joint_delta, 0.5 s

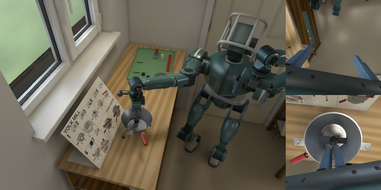R joints 108 -18 97 54 75 99 16, 588 -310 168, 0 -1 -100, -78 -62 1, 9. L joints 160 22 -129 76 -30 106 -141, 386 157 401, 0 0 -100, 0 100 0, 110. Torso joints 261. Base. Camera 1208 167 1054, -59 -41 -69, -57 82 0

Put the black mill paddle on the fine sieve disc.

R483487503526508480508491 B500500500
